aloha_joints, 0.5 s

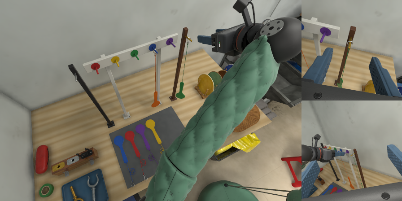R joints 29 77 64 140 92 -98 -141, 291 -501 762, 100 5 -7, 5 -100 -3, 110. L joints 86 -4 -58 103 -140 90 52, 668 -360 583, 67 -54 -50, -63 -78 0, 60. Torso joints 687. Camera 640 105 902, 25 -44 -86, -89 -45 -3
[1.503, -0.071, -1.006, 1.800, -2.446, 1.564, 0.901, 0.55, 0.508, 1.338, 1.117, 2.435, 1.613, -1.703, -2.455, 1.00, 0.687]

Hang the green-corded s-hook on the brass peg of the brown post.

[1.517, -0.071, -0.993, 1.806, -2.429, 1.582, 0.903, 0.55, 0.508, 1.339, 1.117, 2.435, 1.613, -1.703, -2.455, 1.00, 0.687]
